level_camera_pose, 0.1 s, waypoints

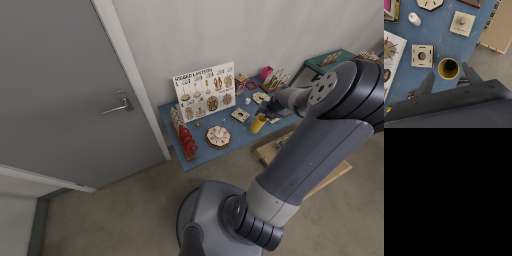R 408 567 460, 14 94 30, 90 0 -43, 70. Base. Camera 717, 0 83 56, 100 0 0
R602642365514594530590500457070 B500500500

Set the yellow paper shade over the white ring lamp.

R603648366514594530591500458070
